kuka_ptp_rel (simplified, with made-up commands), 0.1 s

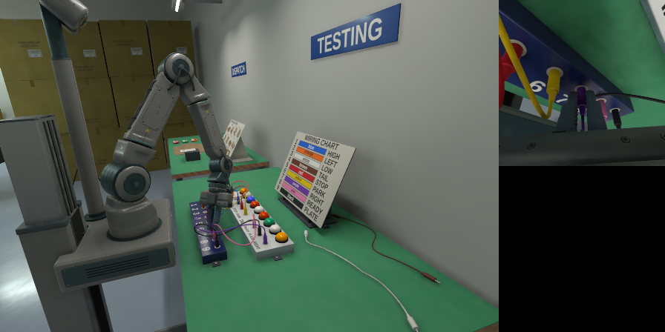R joints -31 30 -17 140 -16 36 158, 305 0 53, -30 -39 -87, 79 -61 0, 10. Torso joints 486. Base. Camera 195 -852 514, 28 92 -28, 95 -30 -6

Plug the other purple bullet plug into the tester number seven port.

GRIP(27.5)
